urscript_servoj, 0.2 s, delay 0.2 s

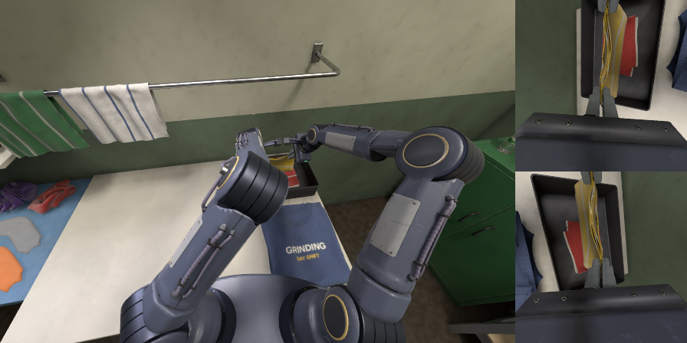R joints 6 39 14 85 -23 33 -85, 630 -148 1046, 43 28 -86, 87 10 48, 4. L joints -59 64 -61 83 55 37 -102, 613 -14 1047, 49 -16 -86, -87 -10 -47, 4. Torso joints 593. Base. Head 0 49. Camera 52 -1 1604, 66 0 -75, 0 -100 0
servoj([0.1131, 0.6865, 0.2521, 1.4814, -0.3941, 0.5680, -1.4906]) # right
rq_move(245) # right
servoj([-1.0211, 1.1205, -1.0719, 1.4566, 0.9649, 0.6533, -1.7755]) # left
rq_move(245) # left
set_torso([0.593])
set_base([0.000, 0.000, 0.0000])
set_head([-0.0011, 0.8513])

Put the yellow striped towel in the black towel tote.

servoj([0.2141, 0.7977, 0.3259, 1.3077, -0.3799, 0.6067, -1.6622]) # right
rq_move(244) # right
servoj([-0.9843, 1.2461, -1.0799, 1.2878, 0.9586, 0.6396, -1.6248]) # left
rq_move(244) # left
set_base([0.000, 0.000, -0.0001])
set_head([0.0012, 0.8507])
